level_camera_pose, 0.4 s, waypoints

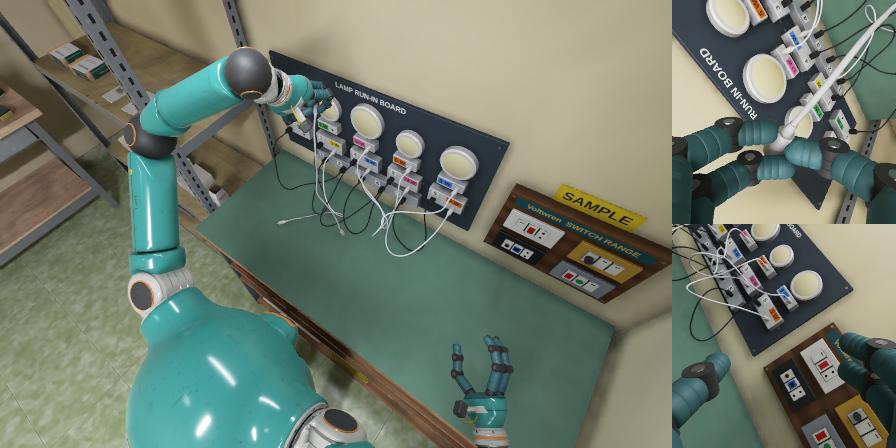R 240 765 179, 2 -7 100, 52 -85 -7, 79, tips 0 -48 146, 12 47 147, -12 48 147. L -80 473 617, 33 75 57, -85 51 -17, 0, tips 0 9 130, 12 -11 132, -12 1 128. Base. Camera 1024, -6 83 55, 100 7 0
R560691295502493600552415493079t500500500i500500500m500500500 L480618404533575557415551483000t500500500i500500500m500500500 B500500500

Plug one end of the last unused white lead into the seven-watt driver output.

R560691295502493600552415493080 Lt500491494i500512494m500502499
